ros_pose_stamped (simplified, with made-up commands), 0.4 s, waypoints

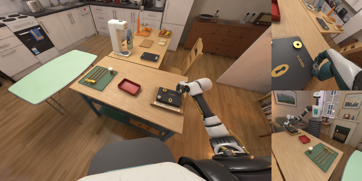R 488 -430 841, -1 -1 -100, 100 1 -1, 19, tips 15 30 124, 24 64 126, 6 63 125, -10 42 56, -22 41 51. Base. Head -8 49. Camera 90 -16 1425, 62 -8 -78, -13 -99 0
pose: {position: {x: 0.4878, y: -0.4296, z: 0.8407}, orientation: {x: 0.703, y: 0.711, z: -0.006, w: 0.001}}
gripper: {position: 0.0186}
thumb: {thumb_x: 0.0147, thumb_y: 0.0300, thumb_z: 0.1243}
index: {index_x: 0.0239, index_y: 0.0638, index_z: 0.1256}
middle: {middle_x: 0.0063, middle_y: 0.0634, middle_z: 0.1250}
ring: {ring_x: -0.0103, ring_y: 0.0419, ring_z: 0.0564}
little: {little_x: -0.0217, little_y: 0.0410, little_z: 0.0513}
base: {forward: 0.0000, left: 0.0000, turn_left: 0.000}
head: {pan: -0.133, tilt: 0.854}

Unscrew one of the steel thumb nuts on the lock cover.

pose: {position: {x: 0.4881, y: -0.4291, z: 0.8409}, orientation: {x: 0.384, y: 0.923, z: -0.001, w: -0.003}}
gripper: {position: 0.0037}
thumb: {thumb_x: 0.0158, thumb_y: 0.0447, thumb_z: 0.1196}
index: {index_x: 0.0227, index_y: 0.0560, index_z: 0.1234}
middle: {middle_x: 0.0062, middle_y: 0.0585, middle_z: 0.1231}
ring: {ring_x: -0.0101, ring_y: 0.0417, ring_z: 0.0565}
little: {little_x: -0.0212, little_y: 0.0406, little_z: 0.0517}
